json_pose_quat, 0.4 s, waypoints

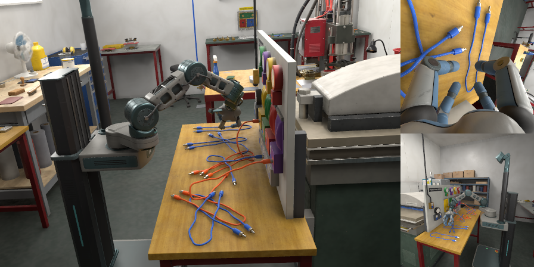R 515 336 883, -14 67 -72, 58 65 49, 50, tips 0 -34 157, 35 0 158, 0 34 158, -34 0 158. Base. Camera 521 -1462 1522, -8 93 -36, 100 5 -7
{"arm": {"position": [0.515, 0.336, 0.883], "rotation": [0.175, -0.261, -0.891, -0.327], "gripper": 0.050, "thumb": [0.000, -0.034, 0.157], "index": [0.035, 0.000, 0.158], "middle": [0.000, 0.034, 0.158], "ring": [-0.034, 0.000, 0.158]}, "base": [0.000, 0.000, 0.000]}

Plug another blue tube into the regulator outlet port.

{"arm": {"position": [0.492, 0.350, 0.879], "rotation": [0.185, -0.235, -0.900, -0.318], "gripper": 0.040, "thumb": [0.000, -0.030, 0.158], "index": [0.029, 0.000, 0.158], "middle": [0.000, 0.029, 0.158], "ring": [-0.028, 0.000, 0.158]}}
